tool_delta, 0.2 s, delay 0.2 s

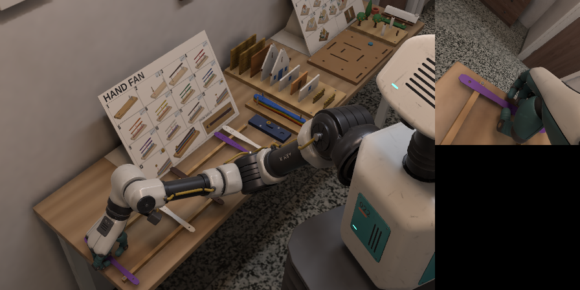R -261 1068 641, 1 100 1, -65 1 -76, 9, tips 17 30 106, 17 65 108, 6 44 74, -9 41 66, -21 39 60. Base. Camera 1866, 0 72 70, 100 0 0

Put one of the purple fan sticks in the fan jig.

R500501510500500500501t500500500i500499500m500500500r500500499l500501499 B500500500
